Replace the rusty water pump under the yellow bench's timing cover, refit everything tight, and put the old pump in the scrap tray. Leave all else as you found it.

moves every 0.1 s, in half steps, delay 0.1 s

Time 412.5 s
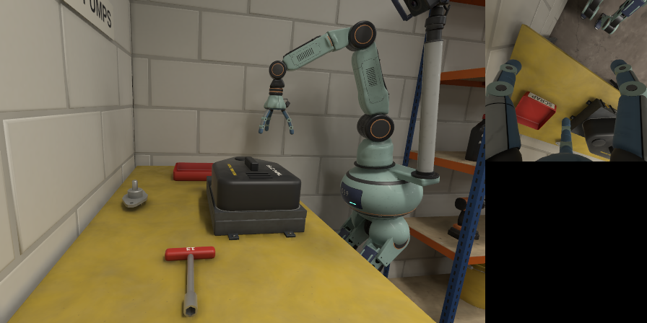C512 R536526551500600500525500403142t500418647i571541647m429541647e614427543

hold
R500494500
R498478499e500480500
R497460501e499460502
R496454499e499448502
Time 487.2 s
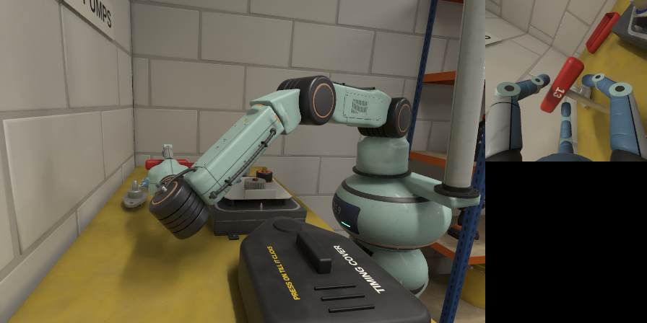C512 R456541412465498594498600501058t500463647i531518646m468518647e534496400

hold
R501498498
hold
R504498491
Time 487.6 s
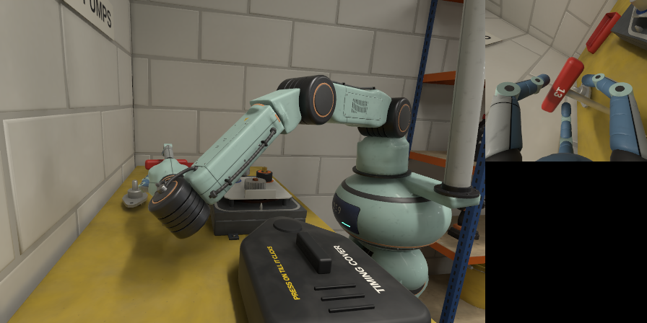C512 R456541412465498594498600501058t500463647i531518646m468519646e534496400

R508498478
R510500471
R510502471
R509502477
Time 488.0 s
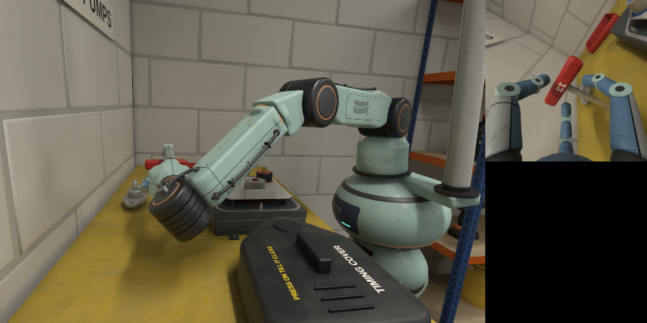C512 R457541407465499594498600501058t500463647i531518646m468519646e536499398

hold
hold
hold
R500492500486500495500
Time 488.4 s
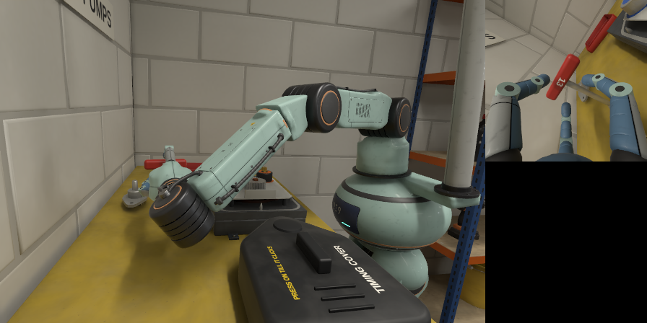C512 R458541405465498594498600501058t500463647i531518646m468519646e536500397

R500484500469500488500
R500476500458500483500
R499476502450500480500
R498476503446500480500
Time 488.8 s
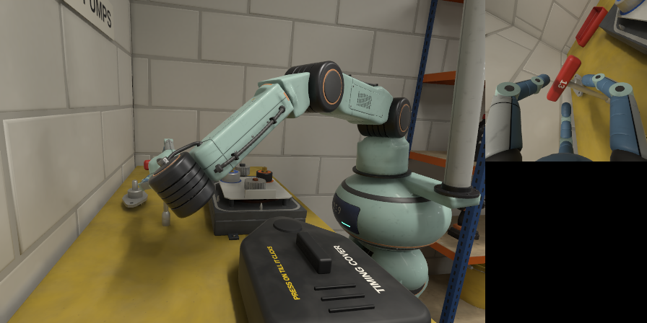C512 R458538405466524591507597477058t500463647i531518646m468519646e537481400

R498474506444500479500
R497476508444500479500
R497478508446500480500
R495478511446500480500
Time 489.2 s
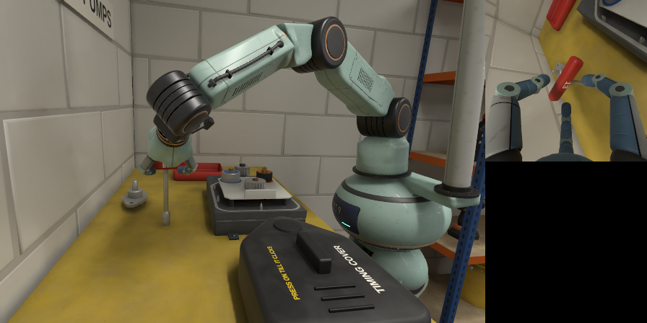C512 R458535405472559576520581445058t500463647i531519646m468519646e539465408

R494480513444500479500
R494482515446500480500
R493484517446500480500
R494486520447500478500
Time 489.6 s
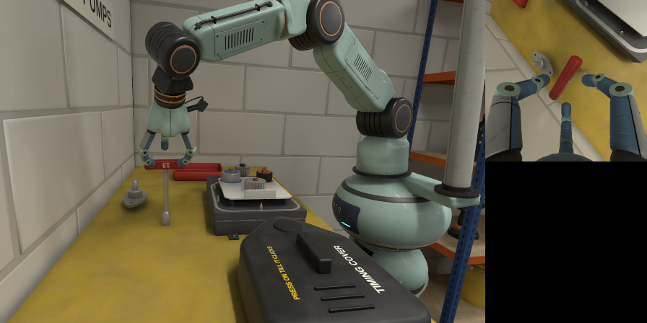C512 R457531408484590541530544416058t500463647i531519646m468519646e539449424

R492488522447498478500
R492490519454498483500
R494494515463500487500
R497498508478500492500
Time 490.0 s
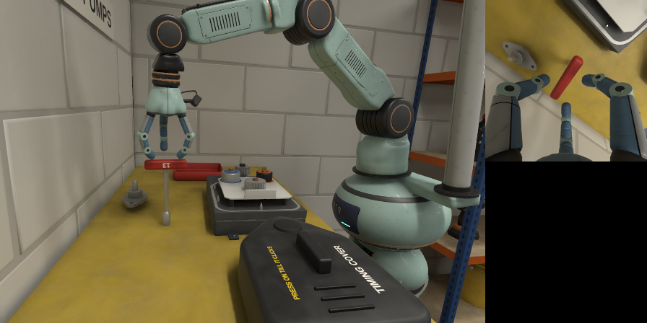C512 R456529411498600506535507406058t500463647i531519646m468519646e537446435

R499498502492500497500
R500500500
hold
hold
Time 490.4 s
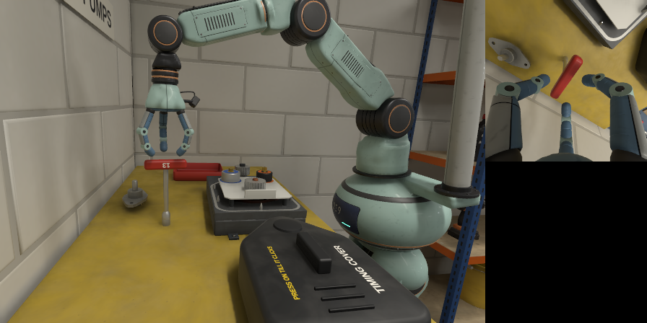C512 R456529411500600500535500406058t500463647i531519646m468519646e537446436

hold
R503524495
R507548493500502500500
R505568496
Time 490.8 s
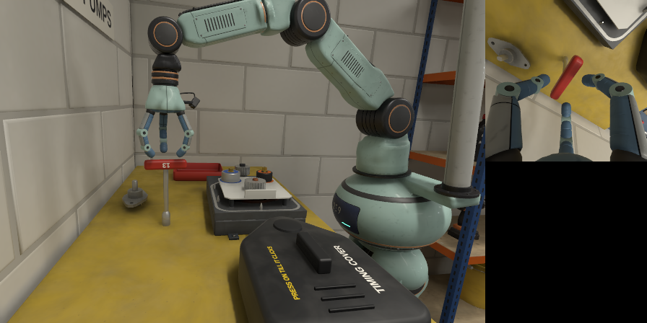C512 R456532411500600500535500406058t500463647i531519646m468519646e536447436

R501576498
R500580500
R500578500
R499560504
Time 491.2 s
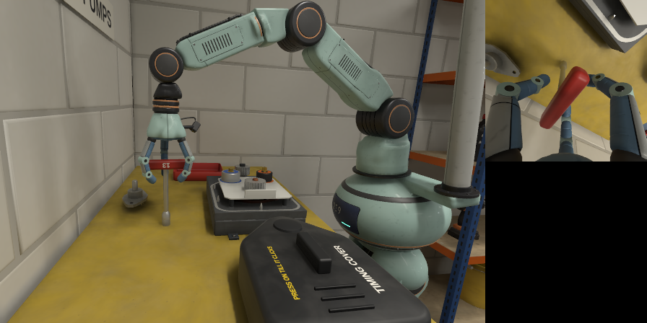C512 R457549410500600500534500406058t500463647i531519646m468519646e532453435

R497542508
R498526511
R496516509
R498508506
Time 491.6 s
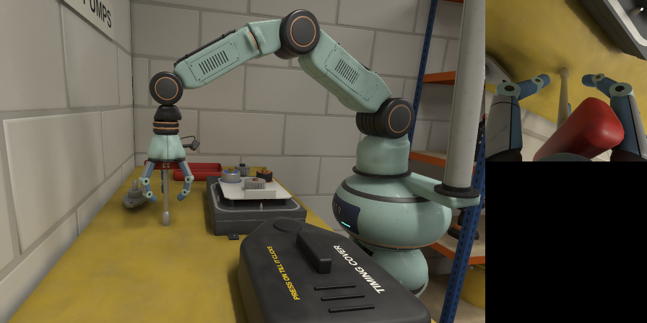C512 R456557412500600500534500406058t500463647i531519646m468519646e531456435

hold
hold
hold
Rt500504500i497498500m503498500
Rt500512500i490494500m510494500
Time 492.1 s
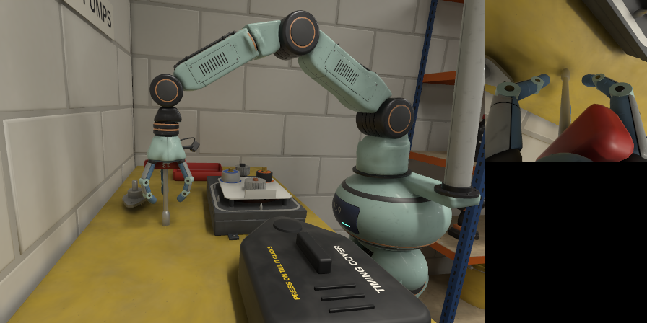C512 R456558412500600500534500406058t500463647i531519646m468519646e530456435

Rt500512500i490494500m510494500
Rt500512500i490494500m510494500
Rt500512500i490494500m510494500
Rt500512500i490494500m510494500
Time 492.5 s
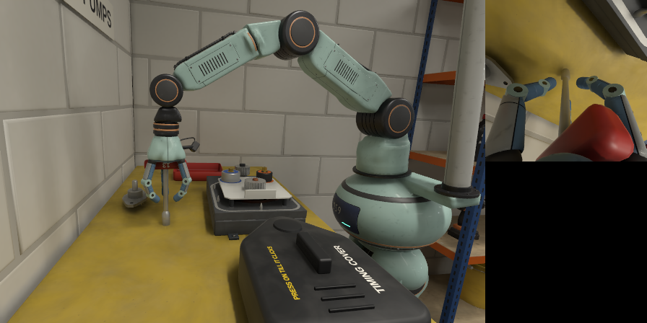C512 R456558412500600500534500406033t500477647i521512647m478513647e530456435

Rt500511500i489494500m511494500
Rt500505500i495497500m505497500
Ri495497500m505497500
Rt500504498i496497497m504498497
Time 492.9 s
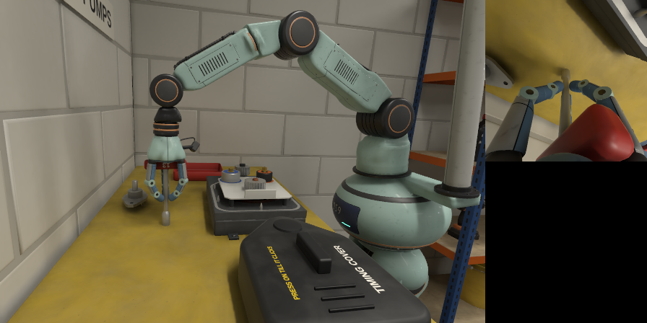C512 R456558412500600500534500406011t500487647i511507647m488507647e530456435

Rt500508496i491494494m510494494
Rt500512493i487492490m514492490
Ri487493492
Ri488493492m513492492
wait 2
R500480500500520500500t500512493i486492491m515491490
R500454500500542500500t500517490i481489486m520488485
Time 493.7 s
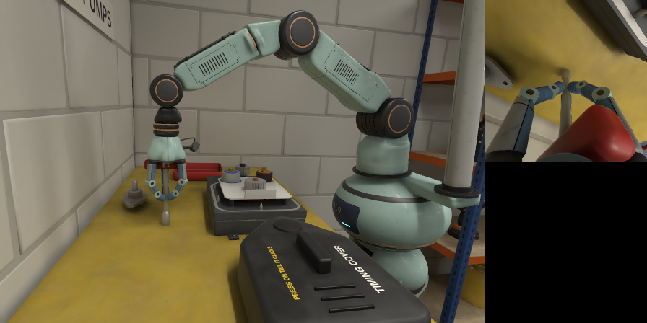C512 R456557412500600500532500405007t500489646i509506645m490506646e531455435

R500418500500566500500t500515492i482490488m519489487
R500396500498588499500t500517490i480488486m521487485
R500382500498600499500
R500382500501602498500
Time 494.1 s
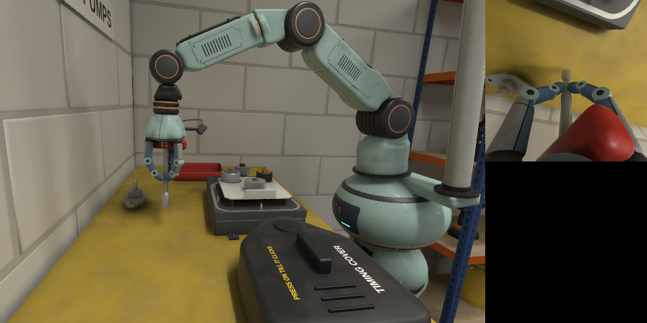C512 R456539412500600500477499403006t500489646i509505645m490506646e536448437

R500380500501604498500
R503388502498602499500
R515402513498604499500
R530424528501602498500
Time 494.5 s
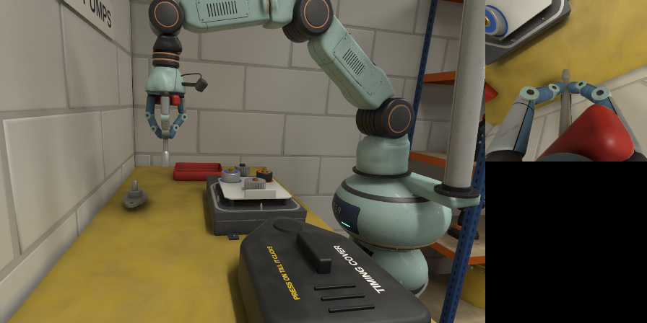C512 R456514413500600500415499447006t500489646i509505645m490506646e540441438

R552452548501604498500
R571480563500602500500
R584492575498604499500
R587496579498604499500
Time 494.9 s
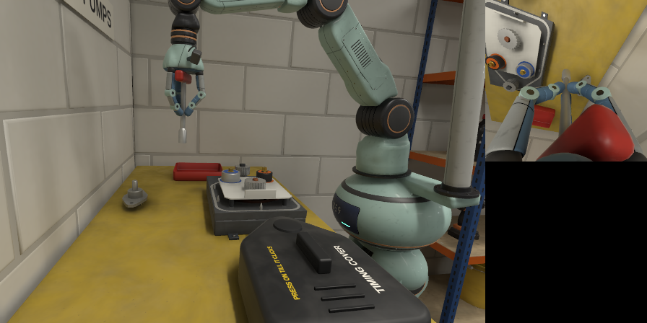C512 R469505424500600500403500523006t500489646i509505645m490506646e555427446

R587498579501604498500
R586502576501604498500
R576514566501602498500
R562530557499602497500
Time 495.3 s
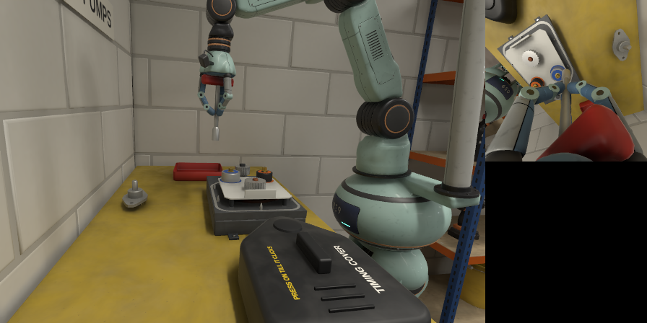C512 R488506441499600500448500585006t500489646i509505645m490506646e572417453

R537558535499598497500
R516580516501594498500
R504576505501574498500
R502556501500554500500
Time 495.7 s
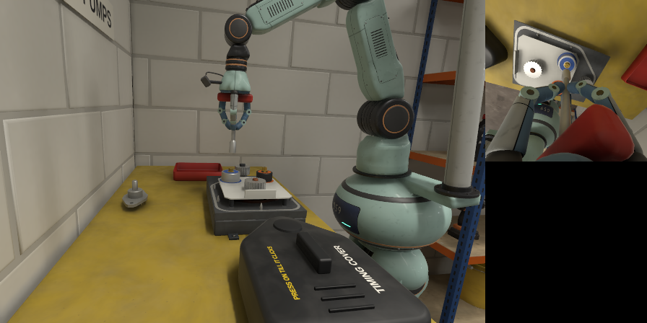C512 R495520448500600500517500599006t500489646i509505645m490506646e571417454

R501528498502528501500
hold
R500500500500500500500
hold
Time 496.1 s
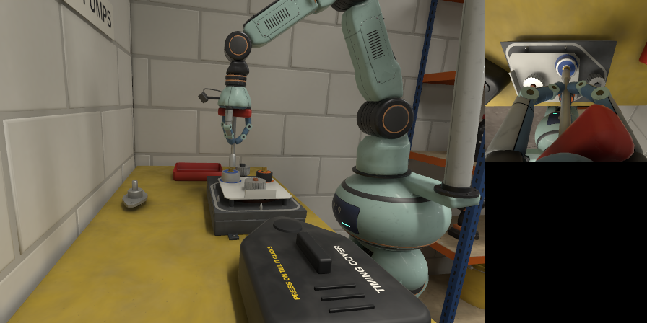C512 R495525448500600500534500594006t500489646i509505645m490506646e570418454

hold
R497500501
R496504499
hold
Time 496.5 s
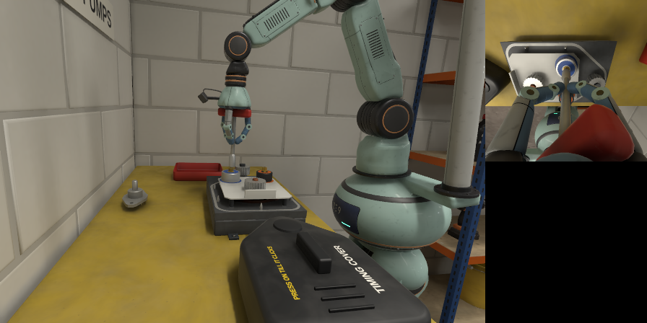C512 R495526448500600500534500594006t500489646i509505645m490506646e569419454

R498502499
R500504500
R500506500
R500506500
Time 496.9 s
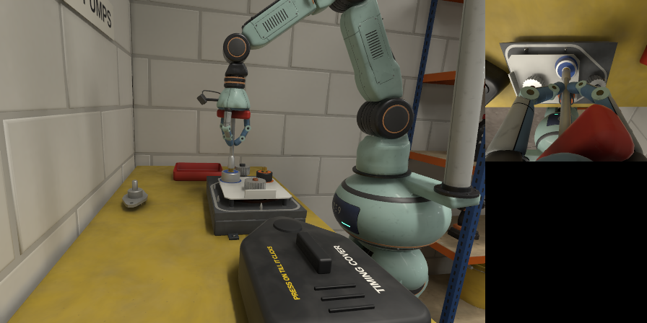C512 R495527448500600500534500594006t500489646i509505645m490506646e568419454

R500506500
R502504501
hold
hold
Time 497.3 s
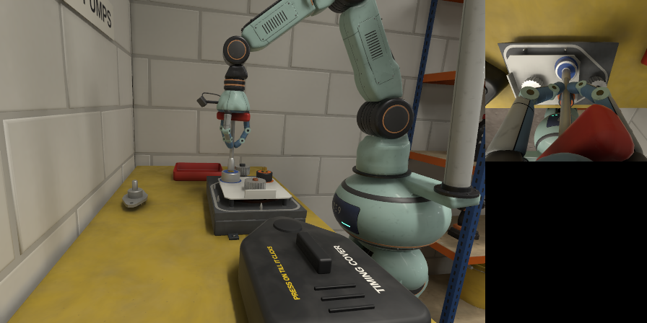C512 R495528448500600500534500594006t500489646i509505645m490506646e568419454

hold
R500500500500452500500
R500500500500402500500
R500500500500382500500
